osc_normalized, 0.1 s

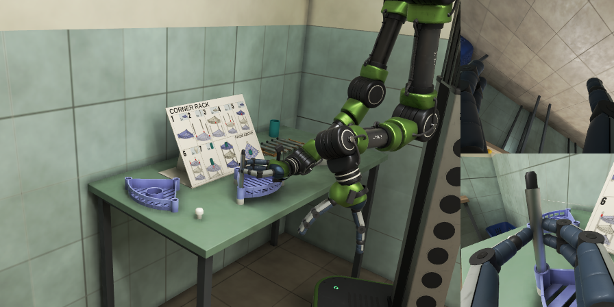R 526 144 124, 92 40 2, 40 -92 0, 10, tips 0 -13 144, 12 13 146, -12 13 146. L 244 489 113, 22 24 -94, -97 -8 -25, 126, tips 0 75 145, 12 -74 147, -12 -74 147. Base. Camera 314 1475 660, 18 -92 -34, -98 -21 5

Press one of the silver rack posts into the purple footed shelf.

[0.000, 0.000, 0.006, 0.000, 0.000, 0.000, 1.00, 0.000, -0.063, 0.025, 0.000, 0.056, 0.025, 0.000, 0.056, 0.025, 0.000, 0.000, 0.000, 0.000, 0.000, 0.000, -1.00, 0.000, 0.000, 0.000, 0.000, 0.000, 0.000, 0.000, 0.000, 0.000, 0.000, 0.000, 0.000]
